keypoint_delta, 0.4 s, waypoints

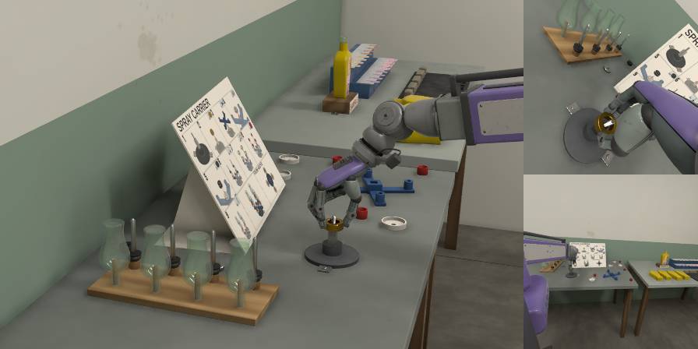R 153 640 1557, 0 100 0, -100 0 -6, 31, tips 15 23 122, 24 68 123, 5 68 123, -8 29 64, -17 31 57. Base. Camera 720, 1 33 94, 100 -2 0

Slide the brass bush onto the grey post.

R501511500485500500514499502t502522493i498488497m500489496r500500499l500500501
